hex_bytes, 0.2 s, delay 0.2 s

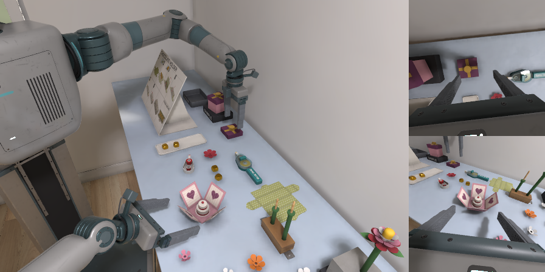R -81 628 481, 61 53 59, 69 0 -72, 128. L 119 591 953, 2 100 1, 42 0 -91, 98. Base. Camera 688, -1 58 82, 100 1 0

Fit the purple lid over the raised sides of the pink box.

80080080080080080000C80B7F484B8037E581236A800800800
